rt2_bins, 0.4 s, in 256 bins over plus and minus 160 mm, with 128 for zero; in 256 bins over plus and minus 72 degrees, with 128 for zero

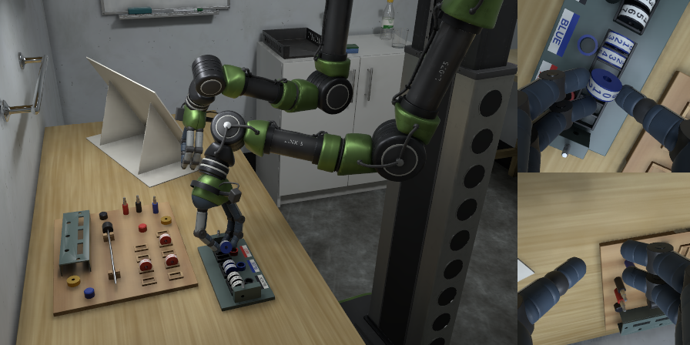R 485 -240 110, 27 18 -95, 3 98 20, 27, tips 0 -23 146, 12 21 146, -12 22 146. L 500 66 62, -8 28 -96, 96 28 0, 15, tips 0 17 144, 12 -18 147, -12 -12 145. Base. Camera 796 926 710, -36 -81 -47, -92 40 1

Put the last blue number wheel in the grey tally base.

0 128 128 128 128 128 128 200 128 128 128 128 128 128 128 128 128 128 130 113 128 127 130 254 128 128 128 128 128 128 128 128 128 128 128 128
